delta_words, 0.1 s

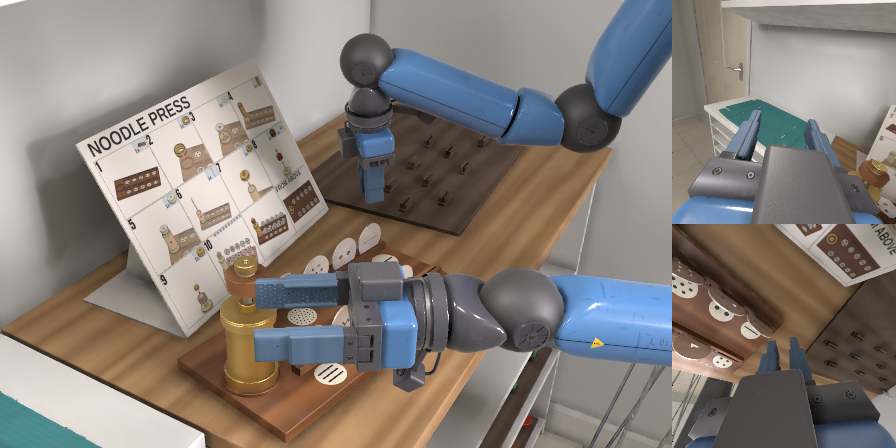R 65 549 1056, 8 98 16, -25 -13 96, 18. L -53 400 526, -100 0 -7, -7 1 100, 63. Base. Camera 670, 1 50 86, 100 -1 0

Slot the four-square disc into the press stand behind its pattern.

R right 34 down 3 away 50 cw 13 tipleft 1 L near 1 tipaway 0 B500500500
